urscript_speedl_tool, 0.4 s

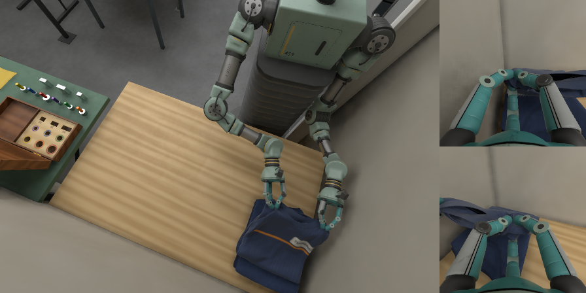R 245 809 39, -2 10 -99, -88 47 7, 6, tips 0 -10 148, 8 5 148, -11 7 148. L 438 809 -39, -36 2 -93, -81 -50 30, 2, tips 0 10 147, 6 -2 148, -9 -5 147. Base. Camera 1822, 4 94 33, 100 -4 0

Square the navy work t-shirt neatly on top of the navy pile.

speedl(in_tool([0.128, -0.043, 0.045, 0.04, 0.08, -0.03]), a=5) # right
rq_move(255) # right
set_thumb([0.000, 0.000, 0.000]) # right
set_index([0.000, 0.000, 0.000]) # right
set_middle([0.000, 0.000, 0.000]) # right
speedl(in_tool([0.112, 0.065, 0.061, -0.07, 0.11, 0.00]), a=5) # left
rq_move(255) # left
set_thumb([0.000, 0.000, 0.000]) # left
set_index([0.000, 0.000, 0.000]) # left
set_middle([0.000, 0.000, 0.000]) # left
set_base([0.000, 0.000, 0.000])
